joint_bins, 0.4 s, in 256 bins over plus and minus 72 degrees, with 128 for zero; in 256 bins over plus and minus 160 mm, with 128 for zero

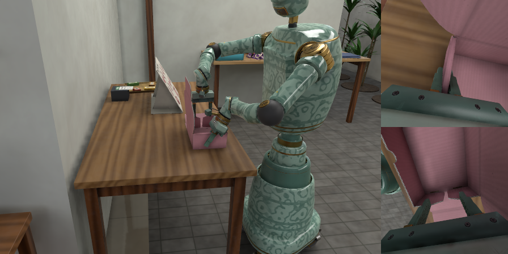R joints 86 28 -100 99 106 -92 9, 449 -101 86, -2 1 -100, 100 3 -2, 70. L joints 63 34 -94 112 51 -95 115, 466 121 29, 53 3 -85, -1 -100 -4, 11. Torso joints 325. Base. Camera 703 1339 641, -12 -91 -40, -99 13 1

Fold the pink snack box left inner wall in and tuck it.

128 128 128 128 128 128 128 163 128 128 128 128 128 128 128 21 128 128 128 128
